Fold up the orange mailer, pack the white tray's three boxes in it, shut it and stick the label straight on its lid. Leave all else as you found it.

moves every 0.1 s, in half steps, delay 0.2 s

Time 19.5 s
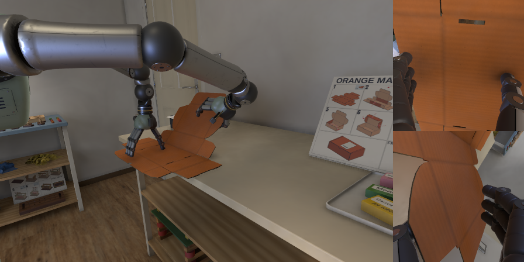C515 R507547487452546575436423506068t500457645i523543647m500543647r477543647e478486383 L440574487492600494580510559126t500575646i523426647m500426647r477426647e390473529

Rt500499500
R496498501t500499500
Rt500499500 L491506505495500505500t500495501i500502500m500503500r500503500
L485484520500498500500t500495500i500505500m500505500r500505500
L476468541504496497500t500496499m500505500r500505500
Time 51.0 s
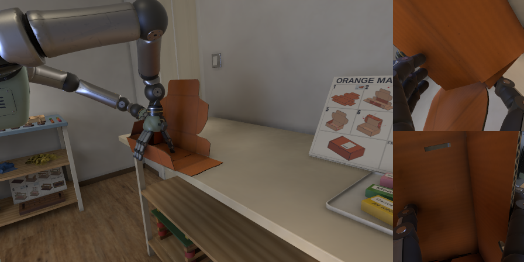C515 R452573472491599494418489444126t500427647i523574647m500575646r477575647e468465412 L448556517558519421549570552094t500557644i523446646m500446647r477446647e336500556

L501528476533496498500t500495501
Rt500500499m500498500r500499500 L496526483530498500500
L493520489522496503500
L489518490517492508500t500498500
Rt500499500m500501500 L485516494514486518500
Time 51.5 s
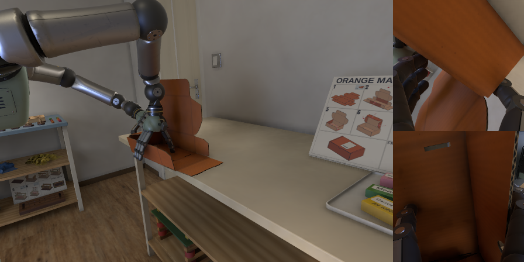C515 R452573472491599494418489444126t500427646i523574647m500574647r477573647e468465413 L449561513562534430548555569090t500554645i523446646m500446647r477446647e335495557

Rt500499500r500501500 L483516494513482526500t500499500i500501501
L483514494510478530500
Rt500499500 L482514496510476532500t500499500
L482514498510478530500t500499500
L484512498508480529500t500499500i500505501
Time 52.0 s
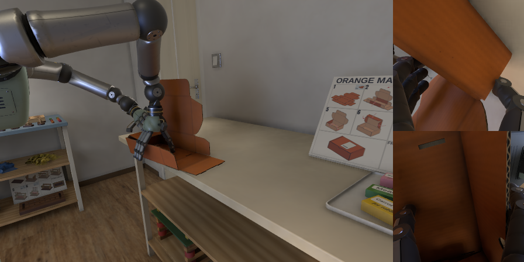C515 R452573472491599494418489444126t500425645i523574647m500574647r477574647e468465413 L446563513563552442529553580091t500554645i523444647m500446647r477446647e332489558

L484512496508478529500i500506501
L483514494508478529500i500507501e520474499
L483512494506480529500i500507501
Rt500500499r500499500 L487508494506480529500i500507500
L488508496508480527500t500499500i500505500
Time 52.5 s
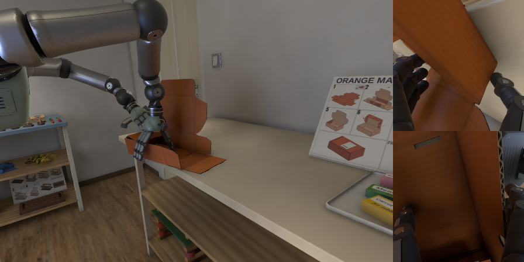C515 R452573472491599494419489442126t500425645i523574647m500574647r477574647e468465412 L443565513557571458501551586094t500558645i523444647m500446647r477446647e334483559

L488508498508482527500t500501500
L488508498506482527500
L490506497507484523500i500502500
Li500501501
L496504499503498504500
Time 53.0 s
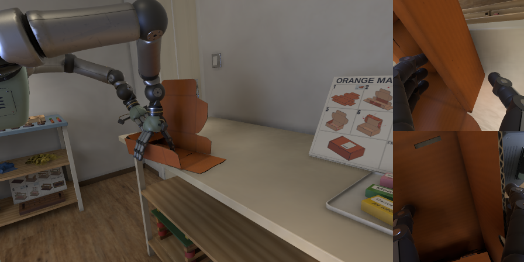C515 R452573472490599494419489443126t500424644i523574647m500574647r477574647e468465413 L440567513544585471473544586091t500555645i523448647m500446647r477446647e343478557

Rt500500501 Li500500501
hold
L498502498503498504500t500497500i500501500m500503500r500502500
L497500494509492511500t500494500i500499500m500506500r500506500
L495500491512488518500t500490500m500509500r500509500
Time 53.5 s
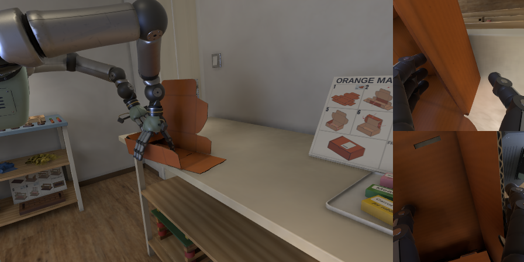C515 R452573472491599494419489443126t500424645i523574647m500574647r477574647e468465413 L439567513539588474467540585092t500555645i523446647m500446647r477446647e346477556

L493498489513486520500t500490500m500511500r500511500
L495498489513486520500t500492500m500512500r500512500
Rr500501500 L495498489513486520500t500494500m500501500r500505500
L495498489513484522500t500495500m500498500r500505500
L494498487513484524500t500495500r500503500e565474464
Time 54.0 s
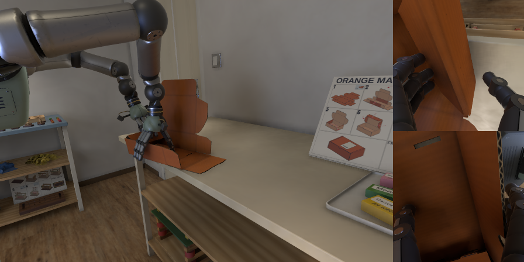C515 R452573472491599494419489443126t500424645i523574647m500574647r477574647e468465413 L437567511528595486453527584072t500546645i523445647m500456647r477457647e355473553

Rr500499500e494502511 L494498483513482524500t500505500i500501500m500502500r500501500
L494498485515482526500t500502500i500503500m500506500r500502500
Rr500498501 L494502485515482526500t500499500i500507500m500509500r500506500
L494504487511484522500i500506500m500508500e561482450
L495504489508486517500e546474456
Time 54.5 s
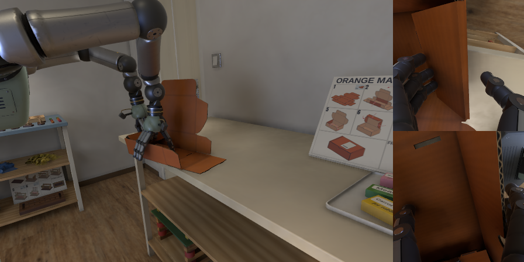C515 R452573472490599494419489443126t500424645i523574647m500574647r477574646e468464413 L436566508508600500436505577071t500544645i523446647m500456646r477461647e372467544

L493506493506488513500t500497500i500502500m500505500r500505500e533484468
L493510495503492508500e521498481
Rt500501500 L492514499499496504500e509506493
L490520503494498499500m500502500
L487532506489498492500r500503500
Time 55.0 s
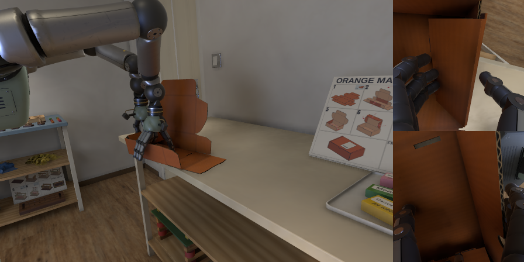C515 R452573472490599494419489443126t500424645i523574647m500574647r477574647e468465413 L435567506494600508427490567060t500540645i523452647m500463646r477464647e383462534

L485536510487500488500
L487528510
Rr500499500
Rt500502501
Rr500499500
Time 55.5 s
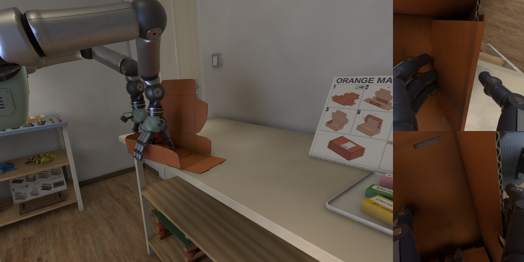C515 R452573472490599494419488443126t500423644i523574647m500574647r477574647e468465413 L434570506503600500426502567061t500540645i523452647m500461645r477462646e376465541

Lt500484500i500515500m500499501r500499501
Lt500482501i500513501m500507501r500507501
Lt500482501i500517499m500509502r500509502
Lt500482499i500517498
Li500517498
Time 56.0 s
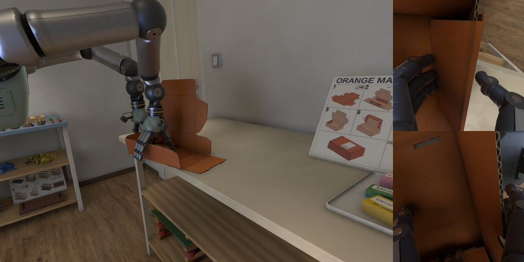C515 R452573472490599494419489443126t500424644i523574647m500574647r477573647e468465413 L434571506503600499426503567050t500528646i523459647m500461646r477462646e376466541

Rt500502502r500501500 Lt500485498i500517498
Lt500479495
Lt500477493i500517497
Lt500474490
Rt500502500
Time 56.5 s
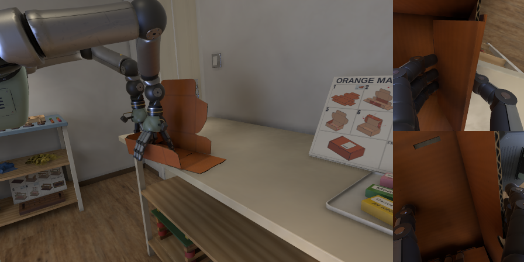C515 R452573472490599494419489443126t500424646i523574647m500574647r477574647e468465413 L434570506503600500426502567040t500520647i523461647m500462647r477463647e376465541

hold
hold
Rt500502500
Rt500502500r500499500 L494520501503500508500
L496518501508500515500
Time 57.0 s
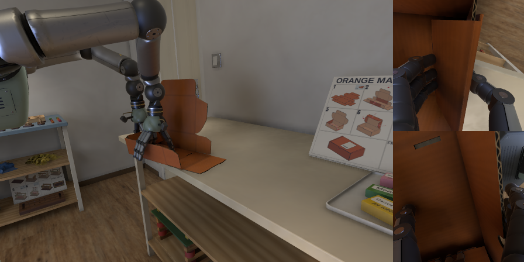C515 R452573472491599494419489443126t500424645i523574647m500574647r477574647e468465413 L433570506503600500426502567039t500518647i523460647m500461647r477461647e375465541

L498518500513500520500
Rt500503501 L498518498515500520500
L498520498515500520500t500492496
L496520499513500520500t500486493
Rt500503502 L494520501510500515500t500483491
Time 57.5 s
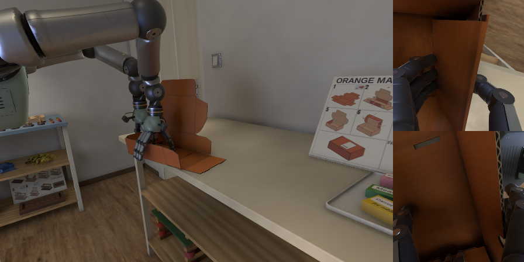C515 R452573472490599494419489443126t500424644i523574647m500574647r477574646e468465413 L434570506496600506426493567039t500519648i523462647m500462647r477463647e382465536

Lt500477490
Lt500471487
hold
hold
Lt500480494i500510501m500511501r500511501
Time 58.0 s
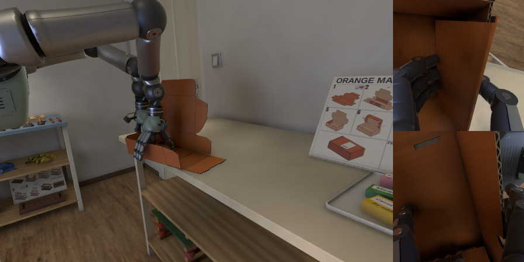C515 R452573472491599494419489443126t500424645i523574647m500574647r477574646e468465413 L435570505491599510426487566040t500523648i523465646m500465646r477466646e386464532

Rt500503502 Lt500476493i500509502m500509502r500509502
hold
hold
Rt500503501
Lt500476491
hold
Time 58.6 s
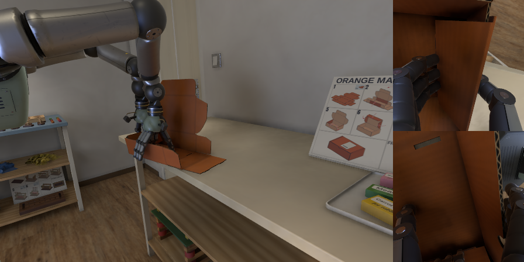C515 R452573472491599494419489443126t500424645i523574647m500574647r477574646e468465413 L434570506491599510426487566039t500522649i523464648m500465648r477466648e386464532

hold
Rt500503501r500501501
hold
hold
Rr500498501 Lt500476490i500514499m500513500r500513500
Rt500504501r500497501 Lt500475489m500512500r500512500
Rr500496501
hold
Rr500497500
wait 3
Rt500505503
Rr500501500
hold
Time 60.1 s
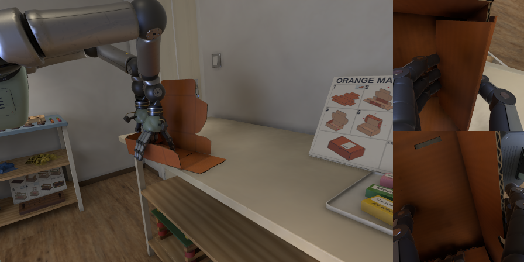C515 R452573472491599494419489443126t500424644i523574647m500574647r477572647e468465413 L435570505491599509426487566039t500523649i523465648m500466648r477466648e386464532

Rr500502500
Lt500482494i500509498m500509499r500509499
Rr500501500 Lt500474489i500513499m500512500r500512500
hold
Rt500504501r500499500
Li500513499
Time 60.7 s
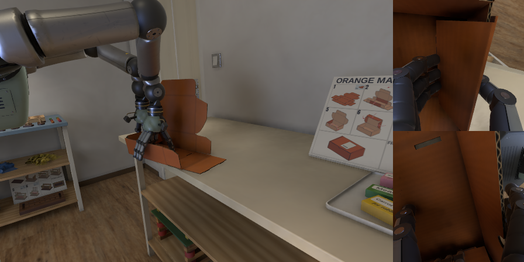C515 R452573472491599494419489443126t500425645i523574647m500574647r477575646e468465413 L435570505491599510426487566039t500523649i523465648m500466648r477467648e386464532

hold
Rr500499500
hold
hold
hold
Lt500475490i500514499m500512500r500512500
Lt500473489i500513499
hold
Rt500504502r500501500
hold
hold
hold
hold
hold
Rr500499501 Lt500475490i500514499
Lt500473489i500513499
hold
hold
hold
hold
Rr500498501
Rr500498500
hold
Rr500498500
hold
hold
Rr500501500 Lt500475491i500514499
Lt500473489
hold
Li500513499
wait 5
R501510496r500501500 L494510503496504497500t500486496i500507500m500506500r500506500
R501512496 L496498501488506486500t500501500i500501500m500501500r500501500
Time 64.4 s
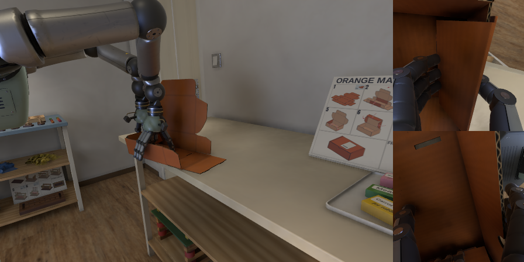C515 R452573472491599494419489443126t500424645i523574647m500574647r477574647e468465413 L435570505491599510426487566039t500523649i523465648m500467648r477467648e386464532

L496496501488506486500i500500499m500499500r500499500
R499514496r500499500 L498494502491506491500t500501500i500500499
Rr500498500 L500494502493506491500t500501500i500500499r500499500e478498517
L500496502493506491500i500499500m500500499
Rt500503501r500498500 L500496502493506491500t500504499i500496500m500496499r500496499
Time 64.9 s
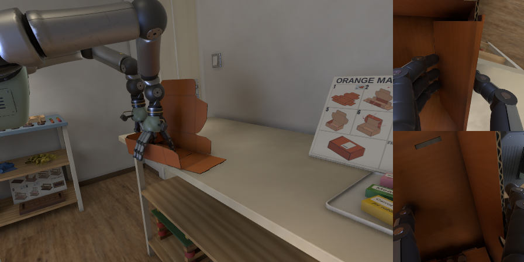C515 R452573472491599495418490443126t500425645i523574647m500574647r477575646e468465413 L434569506504600499429504570043t500525649i523463648m500464648r477465648e375464541

L500498502493506491500t500507497i500494499m500493499r500494499
L502498502491506491500t500511496i500491498m500489498r500492498
Rr500500501 L502498502491506491500t500512497i500490498m500491499r500491499
L500498500493506489500t500509498i500491498m500495499r500495499
Rr500500501 L500498500493506489500t500505499m500499500r500498500
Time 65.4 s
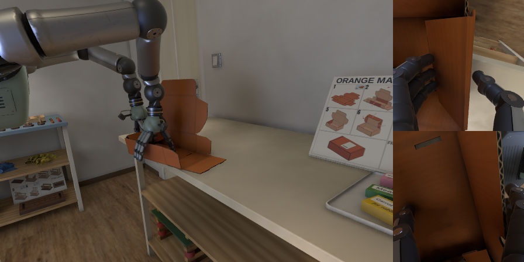C515 R452574472491599494418490443126t500425645i523574647m500574647r477573646e468464413 L435568506513599491434515573062t500534646i523454647m500455647r477458647e368466546

L500498500491506491500t500501499m500502500r500501500
L502498500491504491500i500502501r500502500
L500496500493504491500i500505501m500503500r500502500
L500496500493506491500i500506501
Rr500498501 L500498502491506491500i500506500m500503500r500502500
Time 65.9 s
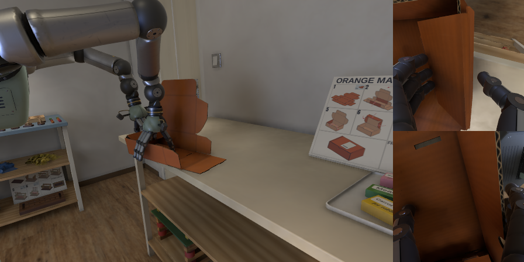C515 R452574472491599494418490443126t500424645i523574647m500574647r477575646e468464413 L435567506520597484439526575067t500538645i523449646m500453646r477456647e361468550

L500498502491506491500i500505500m500501500r500502500
L500496500491506489500i500505500r500503500
Rr500498501 L500496500493506489500r500503500
Rr500497501 L502496502494504487500i500504500m500501500r500503500
L503496504492502485500i500504500m500502500r500503500
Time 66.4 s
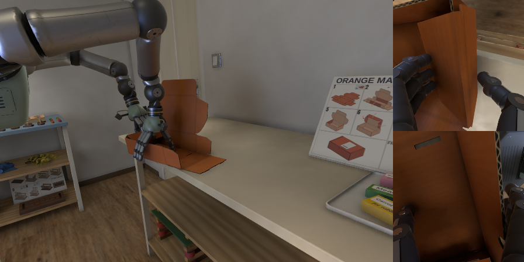C515 R452574472491599494418490443126t500424645i523574647m500574647r477575647e468464413 L435566506528593475446537576065t500538645i523454646m500456646r477459647e354470554

L503498506492502485500m500503500r500503500e462512513
Rt500503502 L503498506492502483500m500503500
L503496506492502483500m500503500r500502500
Rr500499500 L501496506492502485500i500502501m500503500
L502496502495502489500i500501500
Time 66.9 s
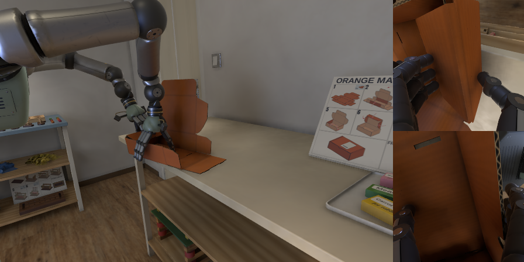C515 R452574472491599494418490443126t500424645i523574647m500574647r477573647e468465413 L436565508542585467455551573062t500538645i523456646m500459646r477463647e342475557

Lt500498500i500502500r500501500
Rt500503501r500501500 L502500498t500494500i500504500m500502500r500503500
Lm500502500
Lm500502500
Lt500494500i500505500m500502500r500503500
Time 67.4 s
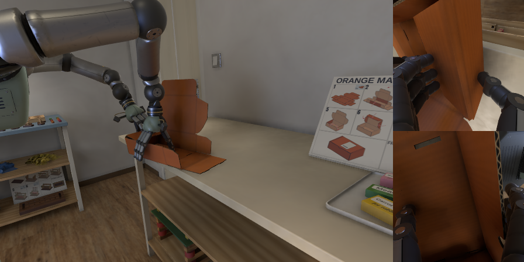C515 R452574472491599494418490443126t500425645i523574647m500574647r477574647e468465413 L436565508546582465458554573059t500537645i523457647m500461646r477464647e339477558

L502498498499500496500m500502500
L504496501495502489500t500494499m500502500
Rt500503501r500498501 L503496504494504485500m500502500
Rt500503501 L501496504492504483500t500494499i500504500m500502500r500502500
L501494504492502483500t500495500i500503500
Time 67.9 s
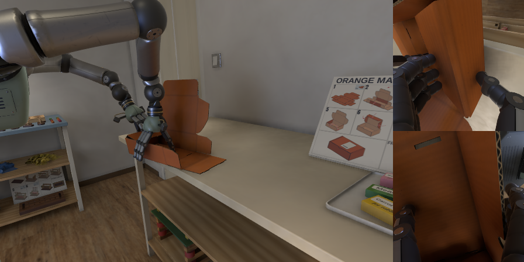C515 R452574472491599494418490443126t500424645i523574647m500574647r477575646e468465413 L437565509549579463461558572054t500535645i523459647m500463646r477467647e336478558

L501496504492502483500t500497500r500501500
R499512494 L501498506492502483500t500498500i500501500
L501498506494504485500m500499500r500499500
Rt500506503 L503498506494504487500t500499500
Rt500507503 L503500506493502489500
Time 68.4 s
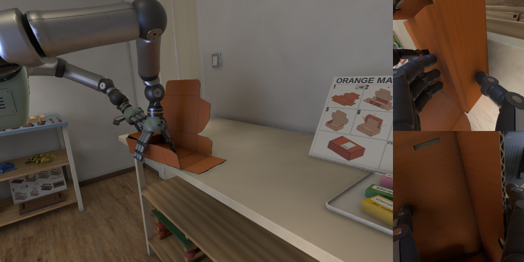C515 R452574472492599494418490444126t500422644i523574647m500574647r477573647e468465413 L437563511560566456474569567052t500534645i523460647m500465646r477469647e327483559

Rt500508503r500501500 L503498508493502489500
L501498506492504487500
Rt500509504 L503500506492504487500r500499500
Rm500501500 L503500508494504487500e496506499
Rt500510504 L503500506494502487500
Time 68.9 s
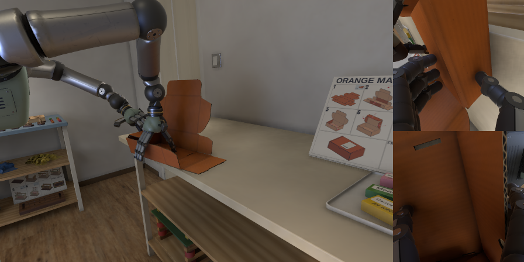C515 R452574473492599494418490444126t500422644i523574647m500574647r477574647e468465413 L438563513566555449484576563052t500534645i523460647m500464646r477468647e323487559

L503498506494502487500
Rt500511504m500499500 L501500506493504489500
L503500506494504487500
L503500506494504487500
Rt500512505 L501500506493506489500
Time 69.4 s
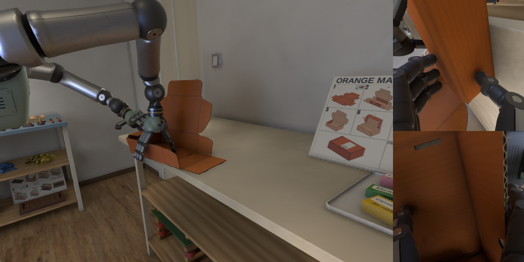C515 R452574473492600494418490444126t500422644i523574647m500574647r477574647e468465413 L438563515570544444495581558052t500534645i523460647m500464646r477467647e321490559

L501500504495508489500r500501500
L501500504495508489500
Rt500513505 L503500504495508489500
L504500503496508487500
Rm500499500 L504500503496508487500
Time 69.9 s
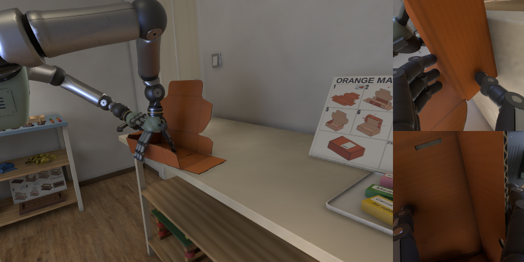C515 R452574473492600494418490444126t500423644i523574647m500574647r477574647e468465413 L439563517570535438506584554052t500534645i523460647m500464646r477468647e322493558

Rt500513505r500499500 L501500504495508489500t500504500r500496500
Rt500514505 L502500502495506491500t500499500r500500499
L502500498t500503500r500496500
Rm500501500
Lt500498500r500501500
